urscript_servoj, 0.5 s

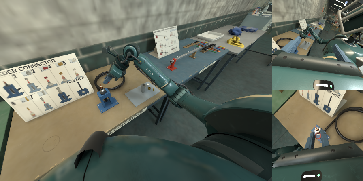R joints 49 18 -35 100 -116 87 -16, 511 -10 222, 24 64 -73, 94 -35 0, 21. L joints 22 51 72 140 -37 87 19, 168 253 497, 45 -89 -7, -89 -45 9, 110. Torso joints 428. Base. Head -21 47. Camera 104 -28 536, 64 -24 -73, -35 -94 0
servoj([0.8637, 0.3224, -0.6104, 1.7540, -2.0263, 1.5147, -0.2849]) # right
rq_move(206) # right
servoj([0.3774, 0.8936, 1.2569, 2.4431, -0.6427, 1.5233, 0.3381]) # left
rq_move(0) # left
set_torso([0.428])
set_base([0.000, 0.000, 0.0000])
set_head([-0.3589, 0.8118])

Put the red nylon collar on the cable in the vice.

servoj([0.8727, 0.3014, -0.6204, 1.7397, -2.0375, 1.5123, -0.2825]) # right
rq_move(254) # right
servoj([0.3766, 0.8899, 1.2579, 2.4439, -0.6424, 1.5254, 0.3374]) # left
set_torso([0.429])
set_head([-0.3577, 0.8116])
